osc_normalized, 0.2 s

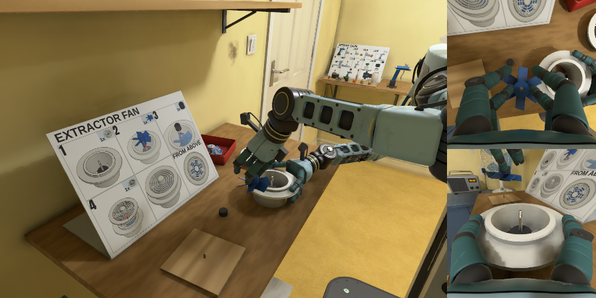R 404 224 43, 38 92 -11, 92 -39 1, 112, tips 20 -68 130, 19 71 129, -19 70 130, -19 -70 129. L 431 355 141, 44 -9 -89, -17 -98 1, 29, tips 19 23 131, 19 -23 131, -19 -19 132, -19 19 132. Base. Camera 162 936 520, 45 -77 -45, -85 -52 2

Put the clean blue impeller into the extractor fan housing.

[0.000, 0.000, 0.000, 0.000, 0.000, 0.000, -1.00, 0.000, 0.000, 0.000, 0.000, 0.000, 0.000, 0.000, 0.000, 0.000, 0.000, 0.000, 0.000, -0.027, -0.288, -0.012, -0.026, -0.055, -0.288, 0.48, 0.000, 0.000, 0.000, 0.000, 0.000, 0.000, 0.000, 0.000, 0.000, 0.000, 0.000, 0.000, 0.000, 0.000, 0.000]
